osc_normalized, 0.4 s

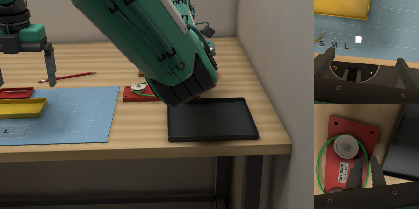R 664 -370 30, 0 -1 -100, -88 -47 1, 16. L 499 -49 128, 0 0 -100, 0 -100 0, 110. Camera -321 -423 476, 89 9 -44, 8 -100 -4

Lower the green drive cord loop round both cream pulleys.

[-0.012, -0.004, 0.130, 0.001, 0.001, 0.014, 0.72, 0.000, 0.000, 0.000, 0.000, 0.000, 0.000, -1.00]
